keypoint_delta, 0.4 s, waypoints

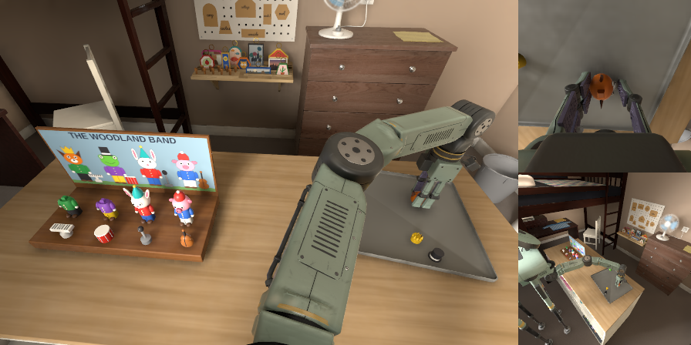R 463 528 489, 0 100 0, 18 0 98, 44. Base. Head 5 42. Camera 1351, 0 67 74, 100 0 0

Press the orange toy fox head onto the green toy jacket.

R500461500503499511499499489 B500500500 E500500
